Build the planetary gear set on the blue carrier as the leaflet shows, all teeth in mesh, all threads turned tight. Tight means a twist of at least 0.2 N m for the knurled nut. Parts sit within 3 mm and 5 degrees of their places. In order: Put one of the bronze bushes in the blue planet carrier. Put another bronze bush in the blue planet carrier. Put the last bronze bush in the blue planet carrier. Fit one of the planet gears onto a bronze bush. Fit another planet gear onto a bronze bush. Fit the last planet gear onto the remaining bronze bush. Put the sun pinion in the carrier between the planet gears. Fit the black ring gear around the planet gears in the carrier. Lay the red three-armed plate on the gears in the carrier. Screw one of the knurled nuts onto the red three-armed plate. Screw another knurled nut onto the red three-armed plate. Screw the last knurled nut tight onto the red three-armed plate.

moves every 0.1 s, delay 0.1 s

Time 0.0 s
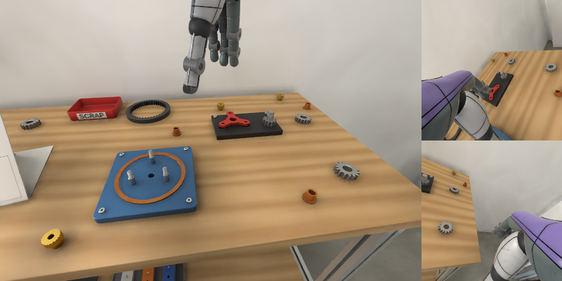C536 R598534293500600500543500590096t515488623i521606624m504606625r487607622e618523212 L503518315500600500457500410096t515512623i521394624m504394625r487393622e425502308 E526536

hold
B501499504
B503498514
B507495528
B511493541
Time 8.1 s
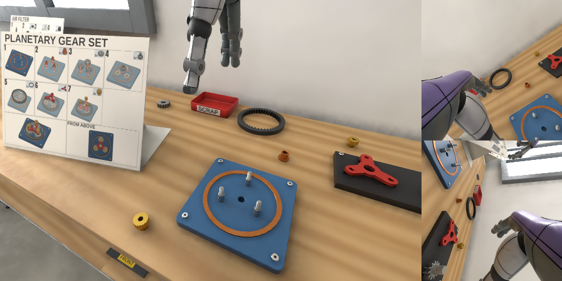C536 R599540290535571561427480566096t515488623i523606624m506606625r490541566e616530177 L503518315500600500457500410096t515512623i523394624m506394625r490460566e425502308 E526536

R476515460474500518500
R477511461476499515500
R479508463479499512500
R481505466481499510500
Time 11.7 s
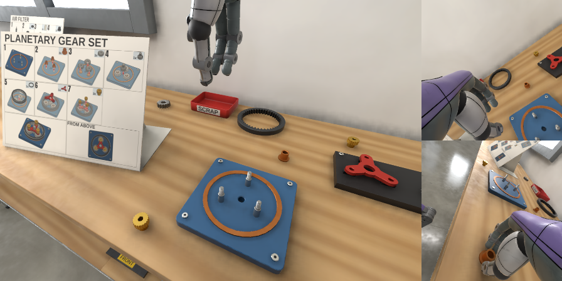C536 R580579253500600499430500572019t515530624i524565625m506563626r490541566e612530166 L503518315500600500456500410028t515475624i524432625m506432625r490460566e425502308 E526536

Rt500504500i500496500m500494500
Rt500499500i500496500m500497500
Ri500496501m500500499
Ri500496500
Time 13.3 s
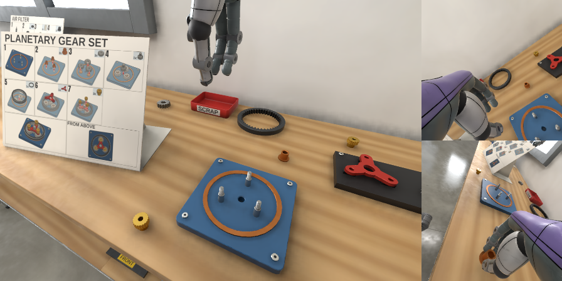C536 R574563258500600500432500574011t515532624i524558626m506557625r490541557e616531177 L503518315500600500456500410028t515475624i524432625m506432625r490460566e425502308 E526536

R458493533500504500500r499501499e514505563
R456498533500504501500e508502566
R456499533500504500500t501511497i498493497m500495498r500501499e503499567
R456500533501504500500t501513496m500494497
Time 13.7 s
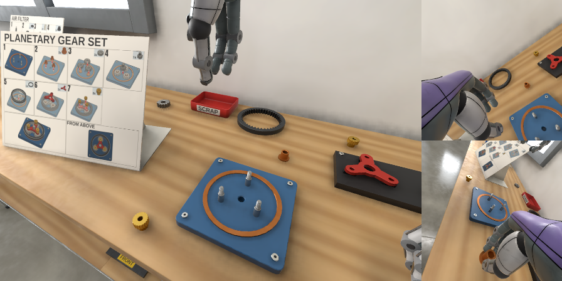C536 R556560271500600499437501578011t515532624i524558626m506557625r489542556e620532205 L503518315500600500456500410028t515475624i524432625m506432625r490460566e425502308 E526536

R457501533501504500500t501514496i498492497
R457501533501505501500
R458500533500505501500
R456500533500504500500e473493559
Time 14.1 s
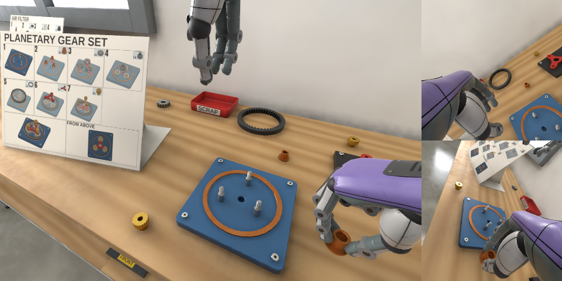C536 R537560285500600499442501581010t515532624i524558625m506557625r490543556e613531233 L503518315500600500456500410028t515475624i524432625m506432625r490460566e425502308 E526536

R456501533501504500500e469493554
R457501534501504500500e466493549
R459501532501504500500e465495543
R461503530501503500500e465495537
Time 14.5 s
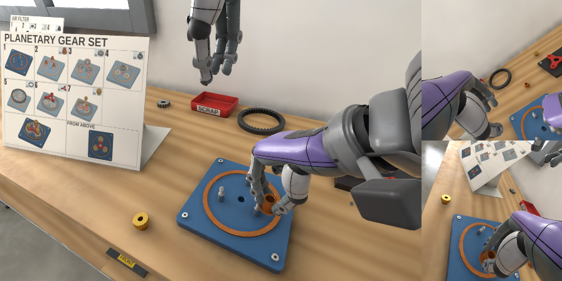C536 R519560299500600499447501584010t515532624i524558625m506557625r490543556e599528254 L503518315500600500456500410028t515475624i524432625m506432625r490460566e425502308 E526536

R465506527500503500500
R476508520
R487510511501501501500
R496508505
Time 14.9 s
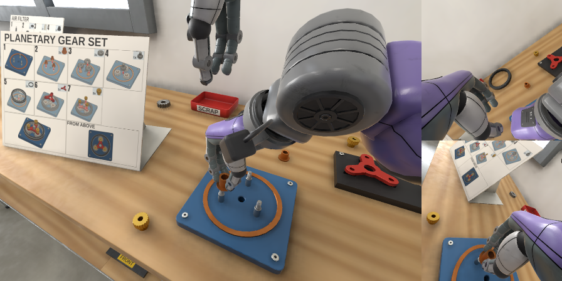C536 R506562308500600499449501586010t515532624i524558625m506557625r490543556e588528263 L503518315500600500456500410028t515475624i524432625m506432625r490460566e425502308 E526536

Rt500510497i499494498m500496498
hold
R500500500
hold
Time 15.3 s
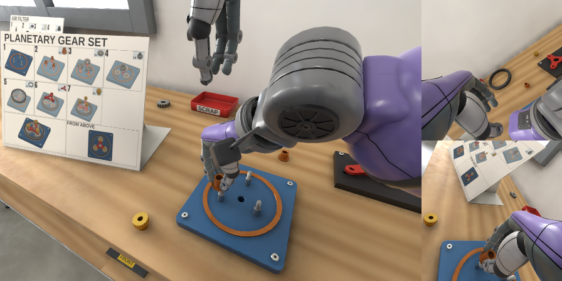C536 R505564309500600500450500586011t515532624i524558625m506557625r490543556e588529263 L503518315500600500456500410028t515475624i524432625m506432625r490460566e425502308 E526536

R502501501501500500500
R504502501
R503505500
R502508500
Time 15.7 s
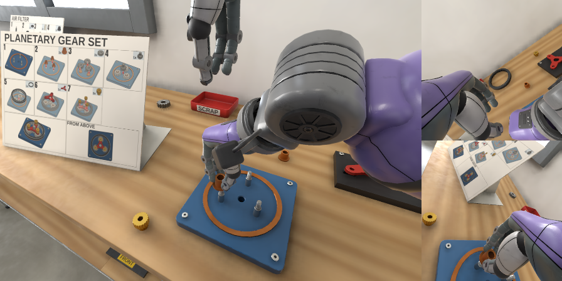C536 R506564309500600501450499586011t514532624i524558625m506558625r490543556e589530263 L503518315500600500456500410028t515475624i524432625m506432625r490460566e425502308 E526536

R501511500
R500512500
R500510500
R500509500
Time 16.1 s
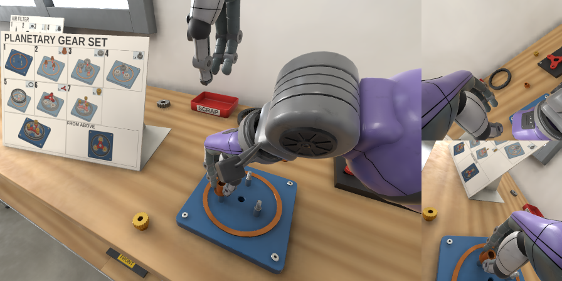C536 R507569309500600501450499586011t514532624i524558625m506558625r490543556e590533263 L503518315500600500456500410028t515475624i524432625m506432625r490460566e425502308 E526536

R500509500
R500509500
R500508500t502510498
R500508500
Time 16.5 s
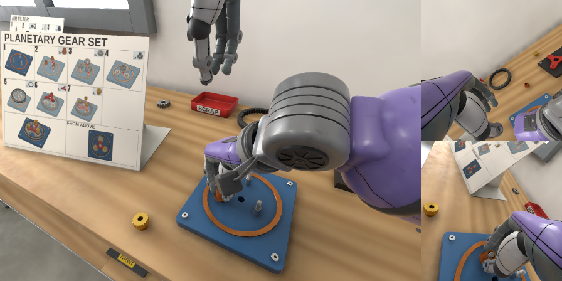C536 R507573309500600501450499586011t514532624i524558625m506558625r490543556e590535262 L503518315500600500456500410028t515475624i524432625m506432625r490460566e425502308 E526536

R500507500
R500504500
hold
R500500500
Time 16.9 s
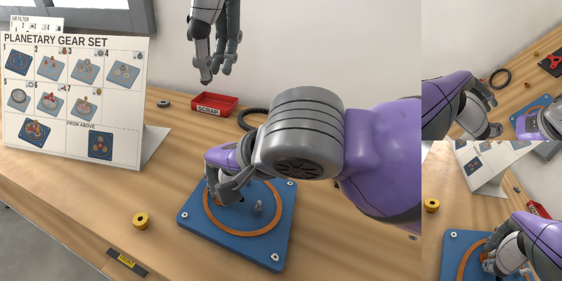C536 R507575309500600501450499586011t515531625i524558625m506557625r490543556e590536262 L503518315500600500456500410028t515475624i524432625m506432625r490460566e425502308 E526536

hold
hold
Rt501505499i499497499m500498499
R500500500500499500500t500501500i500499500m500499500
Rt500499500i500501500m500501500
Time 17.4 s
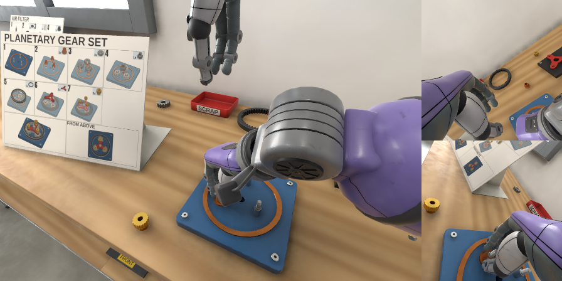C536 R507575309500600501450499586012t515531625i524558626m506558625r490543556e590536262 L503518315500600500456500410028t515475624i524432625m506432625r490460566e425502308 E526536

R500499500t500499500i500502500m500502500
R500492500t500498500i500502500m500503500
R501483500t500501500i500499500m500499500e501487500 L501501501
R506473500500502500500t500496500i500505500m500505500r500500501e503481498 L505505504500501500500
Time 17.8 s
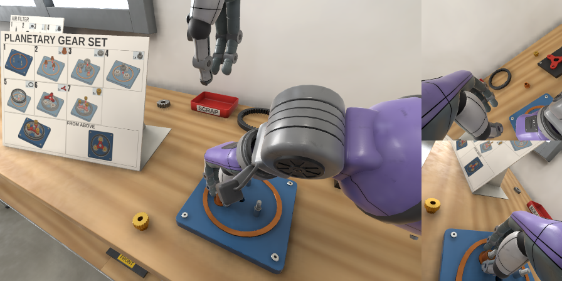C536 R507573309500600501449499586016t515529625i524560626m506560625r490543556e590534262 L503518315500600500456500410028t515475624i524432625m506432625r490460566e425502308 E526536

R515468501500505500500t500495500i500508500m500508500r500499505e509481493 L512511507500502500500
R531473501500507500500t500496500r500497506e518486484 L521519513500504500500
R546484501500509500500r500498507e526493475 L529526518500505500500
R554493502500511500500r500499505e529498470 L535531522500507500500
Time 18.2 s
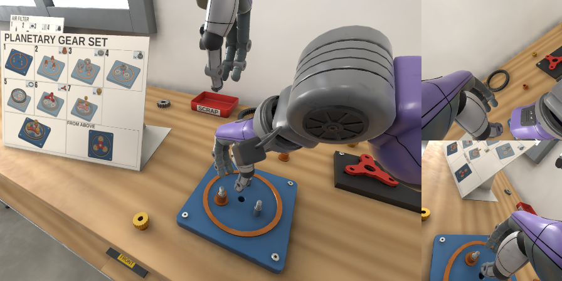C536 R516562310500600501456499590027t515525625i524567626m506567625r490541561e597528256 L509524319500600500452500412028t515475624i524432625m506432625r490460566e430505311 E526536

R555498502500512500500e528501468 L537534524500508500500
R553500502499511500500r500500502 L537534524501508499500
R555500502499512499500 L538534525501508499500
R554500502500513499500 L537534524500509500500
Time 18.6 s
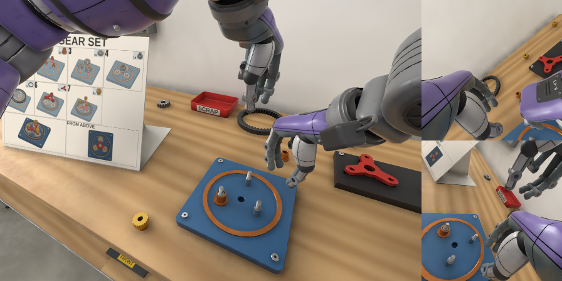C536 R539560311499600501471499596028t515525625i524568626m506568625r490540566e607529243 L524538329500600500443500418028t515475624i524432625m506432625r490460566e439513317 E526536

R555500502500513500500 L538535525500509499500
R554500502500513500500 L537536524501508499500e525518507
R554500502500514499500 L535536523501508499500e525517505
R555500501500515499500e510498475 L530538520501507499500e522519504
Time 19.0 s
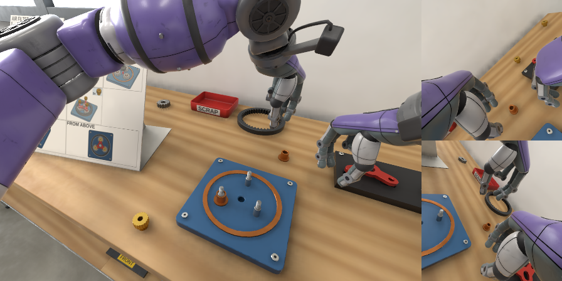C536 R562560312500600501490499600028t515525625i524568626m506568625r490540566e614531231 L540553339499600499433499426028t515475624i524432625m506432625r490460566e451520320 E526536

R554500502500514500500e508497477 L523537516501506499500e516519503
R553500502500514500500 L514530509501504499500
R554500501500514500500 L507523505500503499500
R555500501500514499500 L503512502
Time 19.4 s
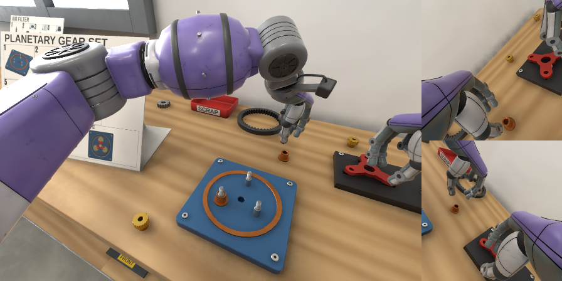C536 R585561312500600501511500599028t515525625i524568626m506568625r490540566e617531222 L548567344500600500427500431028t515475624i524432625m506432625r490460566e456527321 E526536

R555500502500514499500
R554500502500514500500 L500500500
R553500502500514500500
R553500502500514499500e500497499
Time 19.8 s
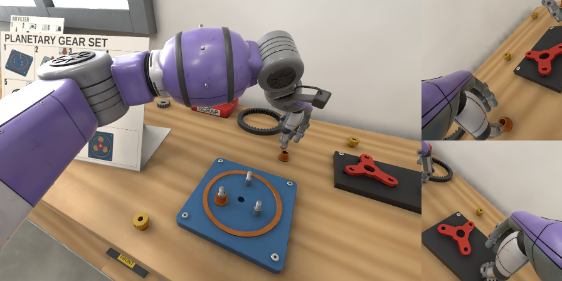C536 R608561313499600500531500595028t515525625i524568626m506568625r490540566e618532219 L549569345500600500427500432028t515475624i524432625m506432625r490460566e456528321 E526536

R554500502500514499500e500496500
R554500501500514499500e499497503
R553500501500513500500e498500507
R553499502500512499500e497498510
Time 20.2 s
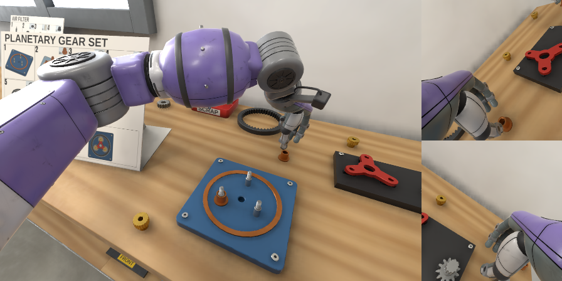C536 R631561314500600500550500587028t515525625i524568626m506568625r490540566e617531220 L549569345500600500427500432028t515475624i524432625m506432625r490460566e456528321 E526536

R554501502500512499500e496498514
R553501503500512499500e494497518
R553502503500511499500e491496522
R547509502500510499500
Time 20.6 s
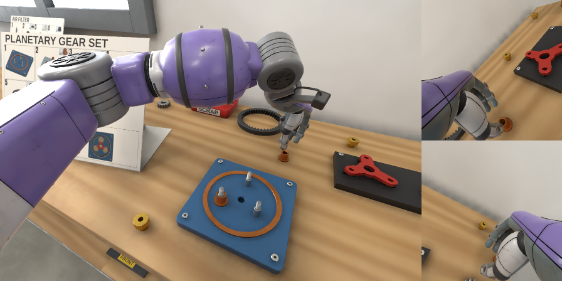C536 R654561314499600499564501577028t515525625i524568626m506568625r490540566e615529228 L549569345500600500427500432028t515475624i524432625m506432625r490460566e456528321 E526536

R540515502501509499500
R525519502500506499500
R512517502500504499500
R503510501
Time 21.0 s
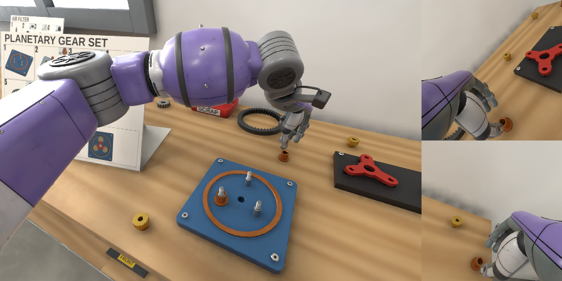C536 R668567315499600499572501569028t515525625i524568626m506568625r490540566e611530236 L549569345500600500427500432028t515475624i524432625m506432625r490460566e456528321 E526536

R501504501
R500500501
hold
L500501500
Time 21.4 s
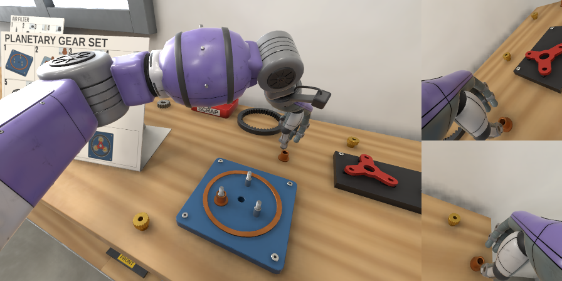C536 R669569315500600500573501568028t515525625i524568626m506568625r490540566e611531236 L549569345500600500427500432028t515475624i524432625m506432625r490460566e456528321 E526536

L500505499
L499511499
R500500500 L499517499
L499519499500500501500
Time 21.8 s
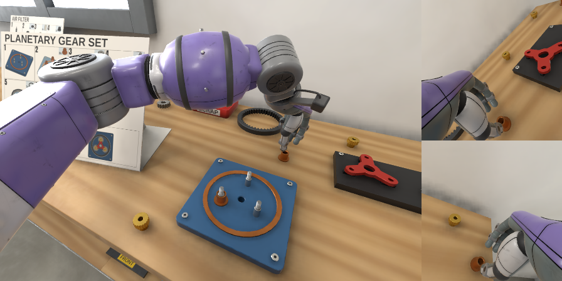C536 R669569315500600500573500568028t515525625i524568626m506568625r490540566e611531236 L549572345500600500427500432028t515475624i524432625m506432625r490460566e455530321 E526536

L500516500
L501512500t500498500i500501500m501503500
L500508500t500495500i500503500m501505500
L500505500i500503500m500505500
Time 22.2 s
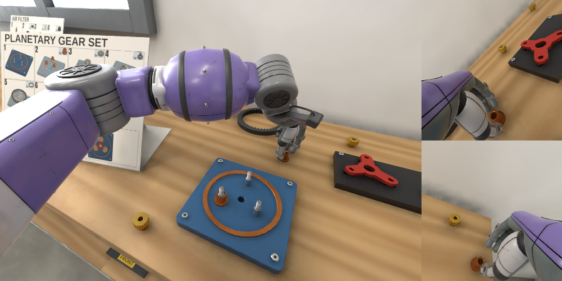C536 R669569315500600500573500568028t515525625i524568626m506568625r490540566e612531236 L549578344499600500427499432026t515474624i524432625m506434625r490460566e455533321 E526536

Lt500496500i500504500m500505500
Lt500496500i500504500m500505500
Lt500496500m500505500
Lt500501500i500504501m500501500
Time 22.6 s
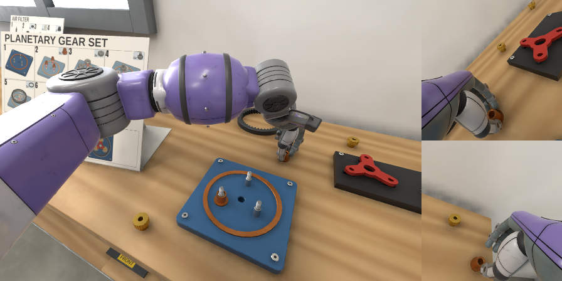C536 R669569315500600500573500568028t515525625i524568626m506568625r490540566e612531236 L549579345500600500427500432016t515469624i524437625m507440626r490460566e455533321 E526536

hold
Li500505500
Li500507500
Li500507500
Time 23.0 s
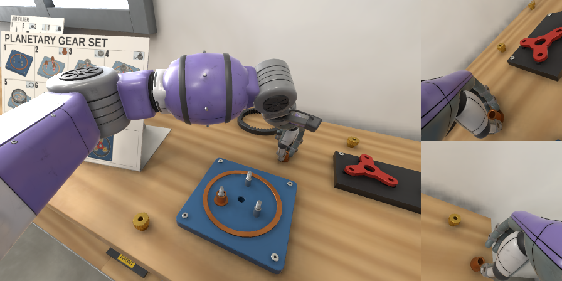C536 R669569315500600500573500568028t515525625i524568626m506568625r490540566e612531236 L549579344500600500427500432015t515470625i524441626m507440626r490460566e455533321 E526536

Lt500495499i499502499m500503499
L500499500t501490498i499501498m500504498r500500497
L500497500i499501498
L500490500i499504499r500500497
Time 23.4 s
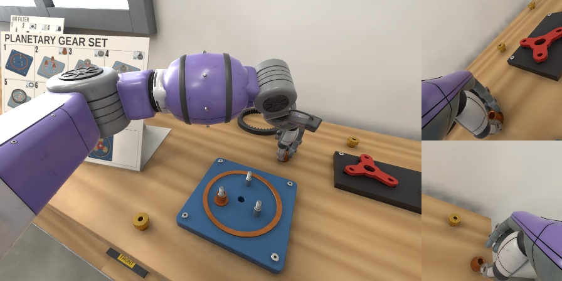C536 R669569315500600500573500568028t515525625i524568626m506568625r490540566e611531236 L549579344499600500427499432012t515469624i524442626m507441625r490460564e455533321 E526536

L499482499t501491497i499506498m499504498r500500497
L496470496m499505498e497483500
L491462492t501491497r500500497e491478499
L480464482r500499497e480481498
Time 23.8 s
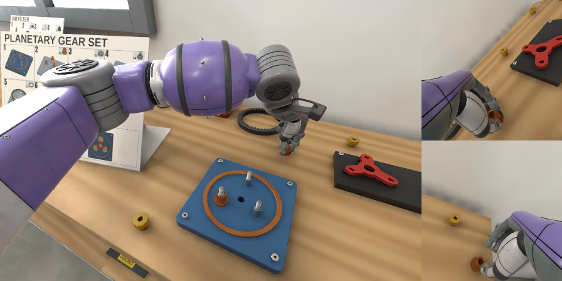C536 R669569315500600499573501568028t515525625i524568626m506568625r490540566e612531236 L547569343500600500427500432011t515469624i524443626m506442625r490460561e454526320 E526536

L469473472t501490497e470487497
L462486465500500500500r500499498e463492495
L460495463t501488497i498506498m500505498r500499498
L462501465t501487497m500506498
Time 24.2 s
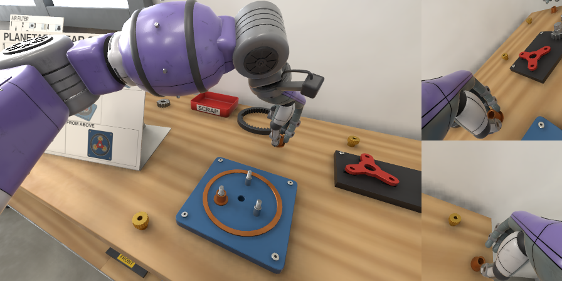C536 R669569315500600500573500568028t515525625i524568626m506568625r490540566e611531236 L534560331500600501427501432011t515468624i524443626m506442625r490458557e439524319 E526536

L466507469t501487496i498507497r500499499
L476509478
L486510487m500506497
L494508494t501489497i499507498m500505498
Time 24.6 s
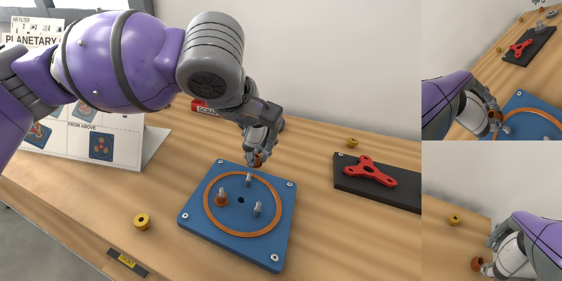C536 R669570315500600500573500568028t515525625i524568626m506568625r490540566e612531236 L522563320500600501427501432011t515468624i524442625m506442625r490457556e430526316 E526536

Lt500491498i499506498m500504498
hold
hold
R500505500 L501504500501500501500i499505498
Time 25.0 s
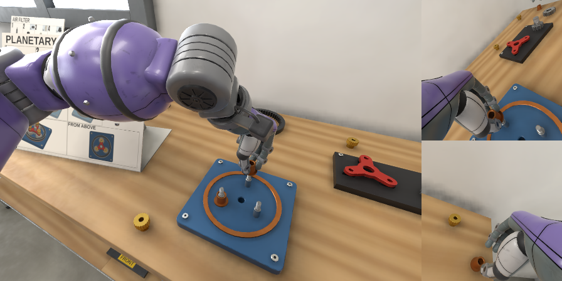C536 R669570315500600500573500568028t515525625i524568626m506568625r490540566e611531236 L521565319500600500427500432012t515469624i524443625m506442625r490457556e429526316 E526536

R499511500 L501509501502500502500
R499517501 L501512501
R499519501 L500513500501500501500e500504501
R499516501 L500511500501500500500e500501500
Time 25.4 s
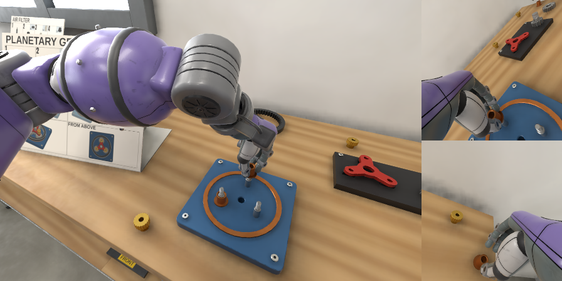C536 R669575315500600500573500568028t515525625i524568626m506568625r490540566e612534235 L521568319498600502427500432012t515468624i524443625m506442625r490457556e430528317 E526536

R499512500t500505499i499496499m500497500 L500508500
R500506500t500507499i499493499m500495500 L500507500
R500505500i500494500 L499510500
Rt500504500i500496500m500495500 L500510500
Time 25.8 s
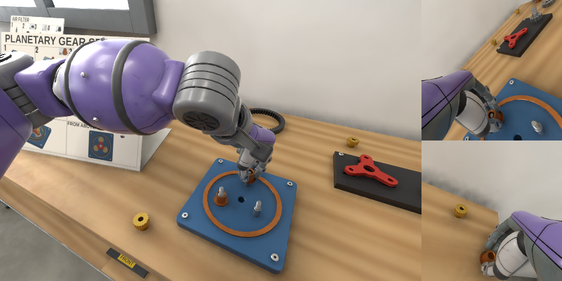C536 R668579315500600500573500568019t515530624i523563625m506564625r490540566e612536235 L521572319498600503427501432012t515468624i524443625m506442625r490457556e430529317 E526536

R500501500t500503500i500496500m500495500 L500509500
Rt500503500i500495500m500495500 L500506500
Rt500499500i500495500m500501500 L500504500
Rt500505499i499499500m500498499
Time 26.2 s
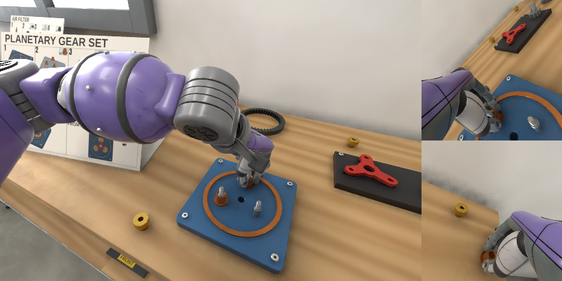C536 R668579315500600500573500568013t515531625i524559626m506560626r490540566e612536235 L521575319498600503427500432012t515468624i524443625m506442625r490457556e430530317 E526536

Rt501511497i499498499m500495498r500500497
Ri499498498m500495498
Rr500500497
Rt501510497i499495498m500494497r500500497 Lt501493498i499504499m500503499
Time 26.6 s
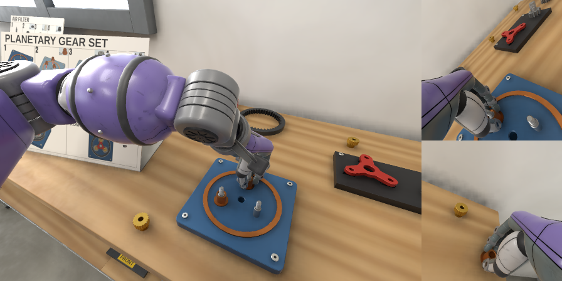C536 R668579315500600500573500568011t515533624i524559625m506560625r490540563e612536235 L521575319498600503427500432012t515468624i524443625m506442625r490457556e430530317 E526536

R500499500m500494498 Lt500498500i500501500m500501500
R500497500r500500497 L500500500500499500500t500501500i500499500m500499500
R500490500 Lt500501500i500499500m500499500
R499481500r500501497 L500498500t500502500i500498500m500498500
